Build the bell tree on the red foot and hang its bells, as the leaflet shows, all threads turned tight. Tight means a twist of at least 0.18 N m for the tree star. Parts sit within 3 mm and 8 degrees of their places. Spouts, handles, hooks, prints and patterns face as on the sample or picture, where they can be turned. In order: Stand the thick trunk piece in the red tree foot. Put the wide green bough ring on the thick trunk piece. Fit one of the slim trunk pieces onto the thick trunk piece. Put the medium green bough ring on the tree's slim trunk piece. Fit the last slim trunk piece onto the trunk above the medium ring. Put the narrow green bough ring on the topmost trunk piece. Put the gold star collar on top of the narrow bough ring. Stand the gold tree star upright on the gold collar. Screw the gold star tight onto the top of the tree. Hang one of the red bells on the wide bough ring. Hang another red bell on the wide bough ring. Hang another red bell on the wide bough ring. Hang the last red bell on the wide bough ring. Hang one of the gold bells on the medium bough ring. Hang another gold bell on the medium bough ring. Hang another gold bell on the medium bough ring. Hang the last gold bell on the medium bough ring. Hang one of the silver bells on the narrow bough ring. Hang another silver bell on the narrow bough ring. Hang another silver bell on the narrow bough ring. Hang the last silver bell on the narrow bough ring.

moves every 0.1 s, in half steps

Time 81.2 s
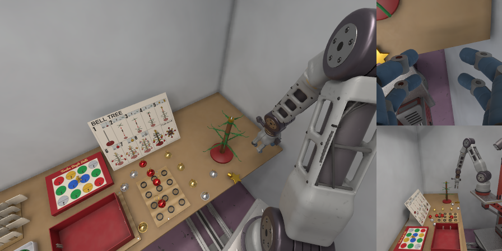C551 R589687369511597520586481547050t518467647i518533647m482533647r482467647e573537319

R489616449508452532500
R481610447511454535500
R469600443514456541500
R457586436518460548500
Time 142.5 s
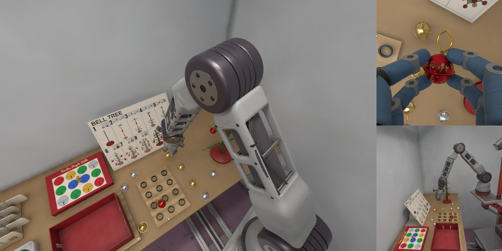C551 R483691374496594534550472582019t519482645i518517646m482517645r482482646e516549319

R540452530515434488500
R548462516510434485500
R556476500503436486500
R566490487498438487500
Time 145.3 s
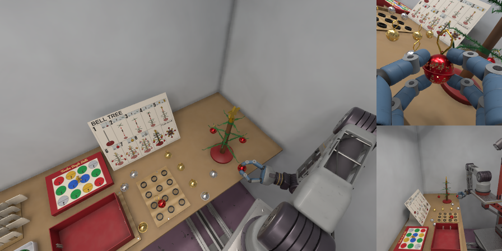C551 R567711352406503534529457585019t519482645i518517646m482517645r482482646e637615342

hold
hold
hold
R496504512500498500500
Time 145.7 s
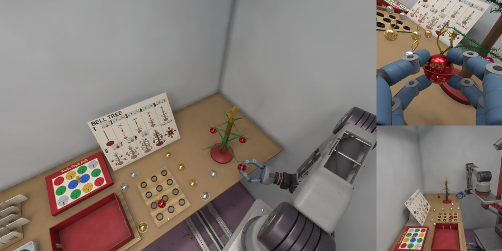C551 R567711353406503534530457585019t519482645i518517646m482517645r482482646e637615342

R491506525502494501500
R489512528
R490516524
R492520516
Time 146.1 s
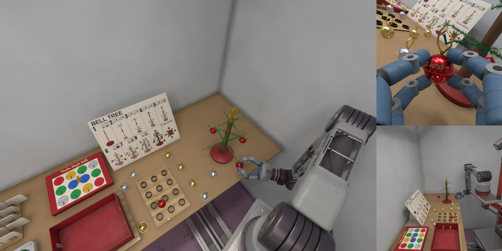C551 R565713357405502532527456586019t519482645i518517646m482517645r482482646e632618346

R493520512t500504499i501492497m501493497r501509497
Rt500501499i500497499m500497499r500503499
Rt500499500i500501500m500501500r500499500
hold
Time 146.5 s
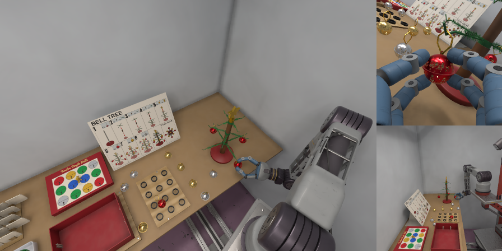C551 R564716359405502532528456586021t519481646i518518646m482518645r482481646e631620348

Rt500499500i500501500m500501500
Ri500501500m500501500r500499500
Rt500497500i500503500m500503500r500497500
Rt500497500m500503500
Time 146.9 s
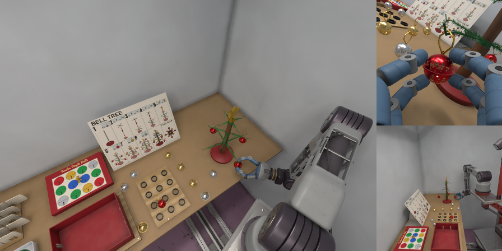C551 R564716359405503532528456586026t519479646i518520646m482520646r482479646e631620348

hold
Rt499500500
Ri500502500m500502500r500499500
Rt500499500
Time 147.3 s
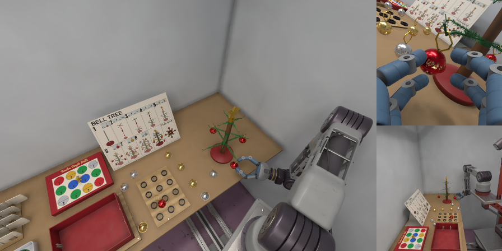C551 R564716359405503532528456586028t518478646i518522646m482522646r482477646e631620348

Rt500498501i500502501m500502501r500498501
hold
Rm500501501
Ri500501500
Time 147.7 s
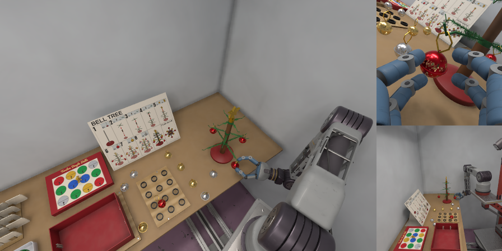C551 R564716359405503532528456586032t518476647i518524647m482524647r482476647e631620348

R504500500t500498500i500502500m500502500r500498500
R521500495t500495500i500505500m500505500r500495500
R537496486t500496500
R540476476508496502500
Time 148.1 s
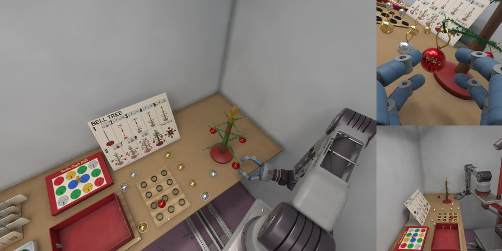C551 R569715357405502532528456585041t518471647i518528647m482528647r482472647e634619345

R528452469517492502500
R493422471529488502500t500498500i500503500m500502500r500498500
R456402472536486501500i500502500m500502500
R437394473542484502500
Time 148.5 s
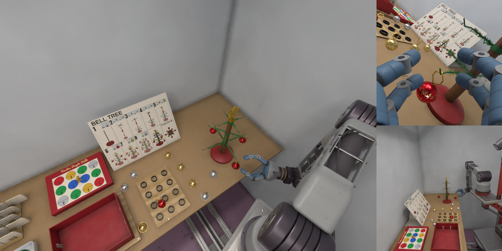C551 R565697351403495523521438576045t518470647i518530647m482530647r482470647e634608342

R433394473541484504500
R421404478531486501500
R405418483521488495500
R388446490500490487500
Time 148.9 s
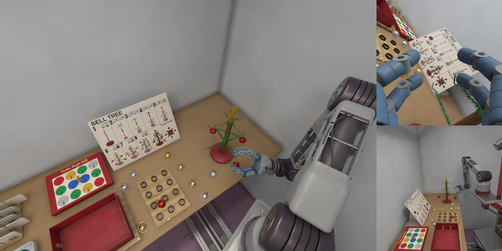C551 R547678346401494513513424563045t518470647i518530647m482531647r482469647e620590348

R378476496482492479500
R374508499468496472500
R378530499458500464500
R386550501449504459500
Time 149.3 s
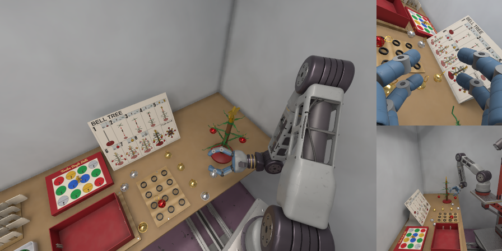C551 R521681345402519508495441581045t518470647i518530647m482531647r482469647e591577355

R399560503448510457500
R409562506452516454500
R416558510457522452500
R423554513464528454500
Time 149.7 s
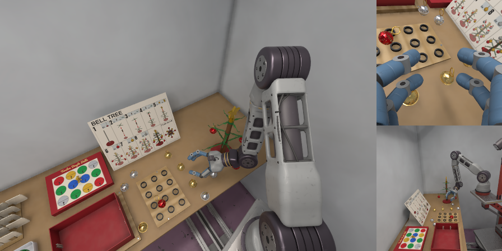C551 R502695347415553507492475596045t518469647i518530647m482531647r482469647e558569355

R428548516469534456500
R436542514474542459500
R441538509480544460500
R450532496486544463500
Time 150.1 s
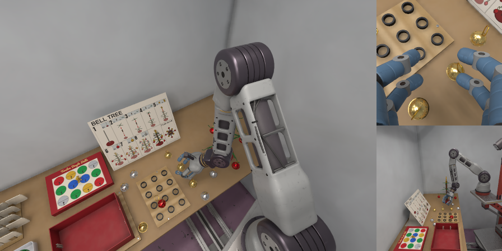C551 R490705349438577517516491598045t518469647i518531647m482531647r482469647e530563343

R459530483488542467500
R471528464490538468500
R479528450492534468500
R480522440493532471500
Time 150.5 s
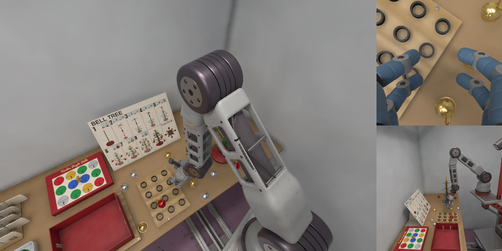C551 R485712341464590524539492592045t518469647i518531647m482531647r482469647e510560328

R480518435493530474500
R477508431495532479500
R475498432495534484500
R470488432494538490500
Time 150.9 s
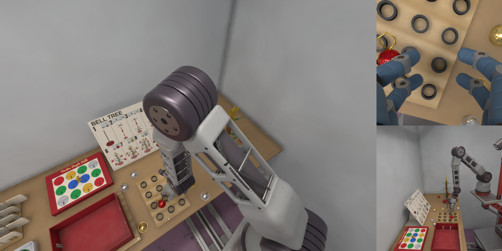C551 R480713327483595527558488580045t518469647i518531647m482531647r482469647e496559311

R463480433492542498500
R455478431491544504500
R454482433492544507500
R464502452494534508500
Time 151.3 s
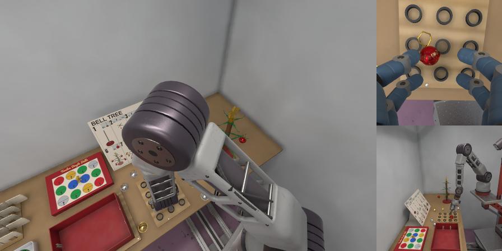C551 R472709312488596526581494559045t518469647i518531647m482531647r482469647e491555294

R476520476495522504500
R488520493
R496506498499502502500
hold
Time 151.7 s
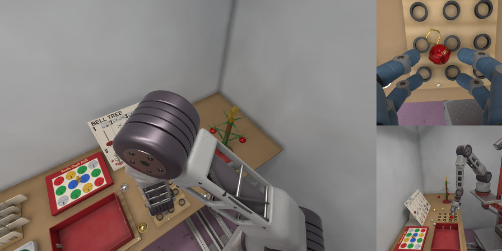C551 R469712311488596525584496554045t518469647i518531647m482531647r482469647e488558292

hold
R500520504497500501500
R500540509493498501500
R498552512493498501500
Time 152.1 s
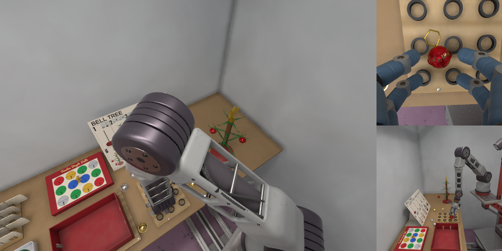C551 R469717312488597522584498554045t518469647i518531647m482531647r482469647e486561295

R497550510495498502500t500502500i500498500m500498500r500503500
R495548509t500505500i500494500m500494500r500506500
R496540507t500508500i500491500m500491500r500509500
R499524502t500510500i500494500m500493500r500506500
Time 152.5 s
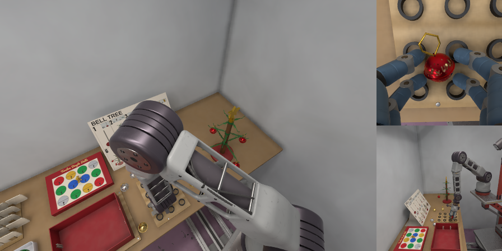C551 R469727313487597520584500555032t518476647i518524647m482524647r482476647e480570300

Rt500505500i500494500m500495500r500506500
R500500500t500501500i500498500m500498500r500502500
Rt500504499i500492498m500493498r500508498
Rt500502500i500498500m500498500r500502500
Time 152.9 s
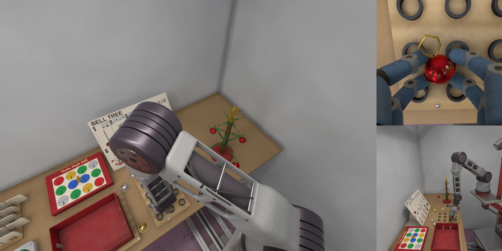C551 R469727313487597520584500555022t518481646i518519646m482519646r482481646e480572300

Ri500498499m500498499r500503499
Rt500504499i500493498m500494498r500507498
Rt500507497i500488496m500488496r500512496
Rt500508497r500512496
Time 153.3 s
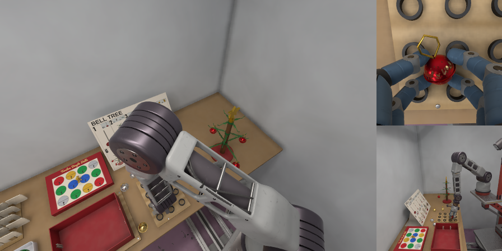C551 R469727313487597520584500555019t518482646i518517646m482517646r482483646e480571300

Rt500506498i500491497m500491498r500510497
R500496500t500504498i500492497m500493498r500508497
R501482503i500493497m500494498
R502464508502504501500t500503499i500494498m500495498r500507498
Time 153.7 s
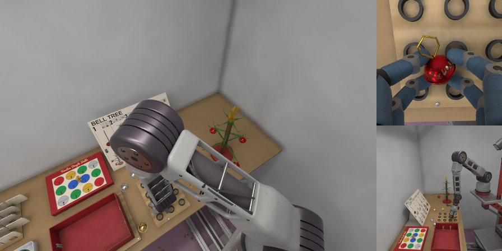C551 R469725314487597520584500555019t519482646i518517646m482517646r482483646e481570300

R505452525507518504500t500504499i500493498m500494498
R509450543513534505500t500506498i500490497m500490497r500511496
R522464561520548504500
R535478571526556502500m500491497
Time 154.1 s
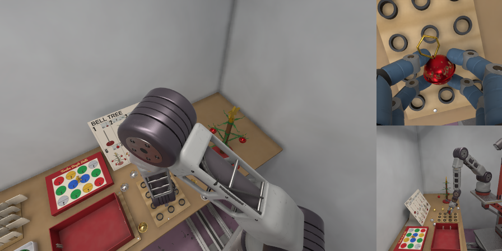C551 R472716325491594534595498530019t519482646i518517646m482517646r482483646e486563299

R550484572529558502500i500491497m500492497r500510496
R560484570530558498500
R565484569530560495500t499505498i500492497
R565482569531560494500r500509497
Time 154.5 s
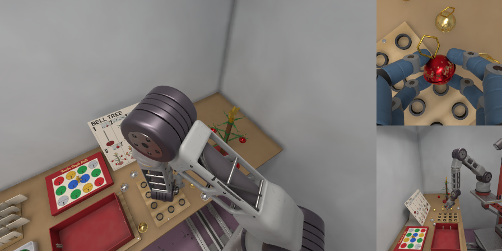C551 R483712338508586551600495492019t519483646i518517646m482517646r482483646e486564303

R566482567530558491500i500491497r500510497
R563482565530558491500i500490497m500491497
R559484560530560491500t500506498m500490496r500511496
R555486559530560491500
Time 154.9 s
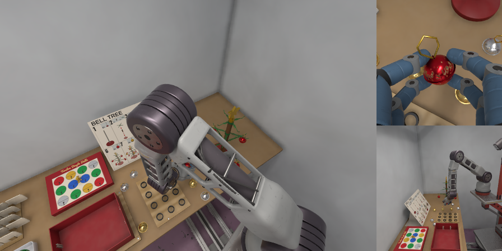C551 R499707353540571558584497445019t518482646i518517646m482517646r482483646e486568309

R548490555528560490500
R539492550526560489500
R528498546525560491500
R520504543524560493500
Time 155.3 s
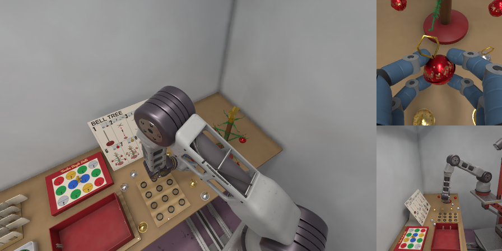C551 R507706364568557546552506415019t519482646i518517646m482517645r482483646e486577319

R508510536521562491500
R498516529518562491500
R490522519513558493500
R488522514509550496500
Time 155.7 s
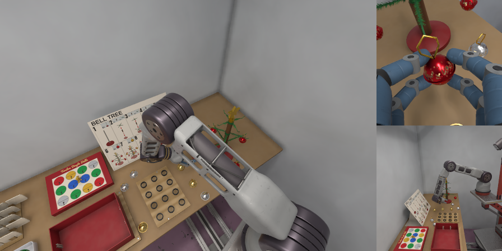C551 R507709368585549518512515402019t519482646i518517646m482517645r482483646e486591330

R501518514505534498500
R517510516503520499500
R515504510
hold
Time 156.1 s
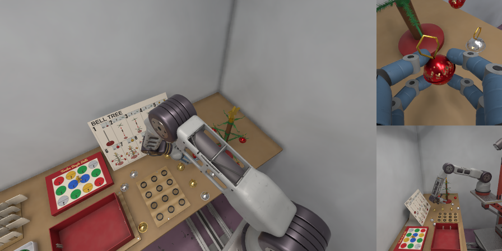C551 R509711370587548507499517401019t519482646i518517646m482517645r482483646e488598336

Rm501491497
hold
R502500501
R512500507
R522502509
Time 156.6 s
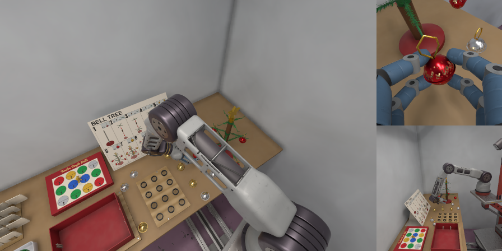C551 R510711371587548508499517401019t519482646i518517646m482517645r482483646e488597336

R526508511
R522516509
R518520509
R511518506t500504499i501493498m501493498r501508498
